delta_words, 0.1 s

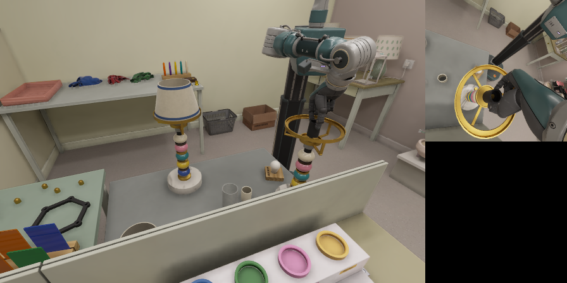R 322 296 594, -1 98 -20, 8 20 98, 19, tips 15 24 124, 15 70 125, 6 45 63, -10 42 56, -22 41 51. Base. Camera 659, -1 52 86, 100 1 0

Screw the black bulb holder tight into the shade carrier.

R left 1 down 5 tipaway 2 close 15t501517495i502482495m500499500r499500501l500500500 B500500500
